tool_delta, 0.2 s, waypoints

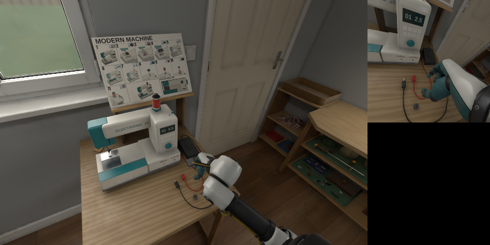R 70 574 419, -30 95 8, 4 -7 100, 20, tips 15 22 124, 15 72 126, 6 43 74, -10 40 66, -22 39 59. Base. Head -33 34. Camera 1415, 2 61 79, 100 -3 0

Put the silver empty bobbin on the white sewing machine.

R484473535501499499499t500500500i500500500m500500500r500500500l501500500 B500500500 E501500
